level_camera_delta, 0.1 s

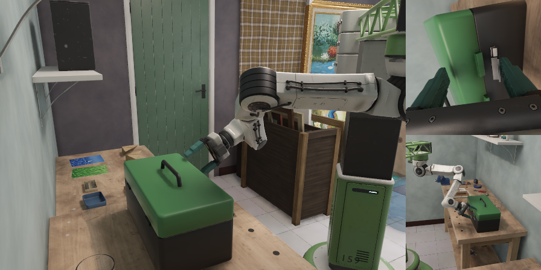R -31 376 967, -78 50 -38, 45 87 22, 82. Camera 533, 0 27 96, 100 1 0

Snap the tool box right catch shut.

R484493492510500480499
